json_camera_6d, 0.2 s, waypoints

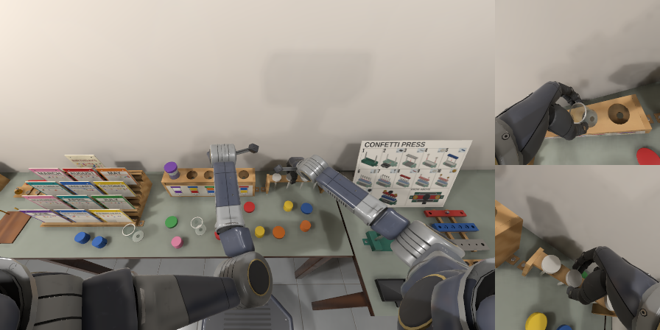R 186 48 823, 0 61 79, -1 -79 61, 36, tips 15 21 124, 24 72 125, 6 71 125, -10 40 66, -22 39 60. L -87 7 766, 2 59 81, 33 76 -56, 38, tips 15 -20 124, 24 -72 126, 7 -72 125, -10 -43 56, -22 -41 51. Base. Head 0 52. Camera 1588, 0 -61 -79
{"right": {"position": [0.186, 0.048, 0.823], "rotation": [-1.000, 0.005, -0.006, -0.008, -0.791, 0.612], "gripper": 0.036, "thumb": [0.015, 0.021, 0.124], "index": [0.024, 0.072, 0.125], "middle": [0.006, 0.071, 0.125], "ring": [-0.010, 0.040, 0.066], "little": [-0.022, 0.039, 0.060]}, "left": {"position": [-0.087, 0.007, 0.766], "rotation": [0.946, -0.271, 0.180, 0.325, 0.759, -0.564], "gripper": 0.038, "thumb": [0.015, -0.020, 0.124], "index": [0.024, -0.072, 0.126], "middle": [0.007, -0.072, 0.125], "ring": [-0.010, -0.043, 0.056], "little": [-0.022, -0.041, 0.051]}, "base": [0.000, 0.000, 0.000], "head": [0.001, 0.908]}

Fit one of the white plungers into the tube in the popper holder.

{"right": {"position": [0.186, 0.048, 0.822], "rotation": [-1.000, 0.005, -0.006, -0.008, -0.791, 0.612], "gripper": 0.028, "thumb": [0.015, 0.025, 0.124], "index": [0.024, 0.067, 0.125], "middle": [0.006, 0.066, 0.125], "ring": [-0.010, 0.040, 0.067], "little": [-0.021, 0.039, 0.059]}, "left": {"position": [-0.088, 0.008, 0.768], "rotation": [0.945, -0.272, 0.180, 0.326, 0.759, -0.564], "gripper": 0.023, "thumb": [0.016, -0.034, 0.122], "index": [0.023, -0.065, 0.124], "middle": [0.006, -0.065, 0.123], "ring": [-0.010, -0.043, 0.056], "little": [-0.021, -0.040, 0.051]}, "base": [0.000, 0.000, 0.000], "head": [0.000, 0.906]}
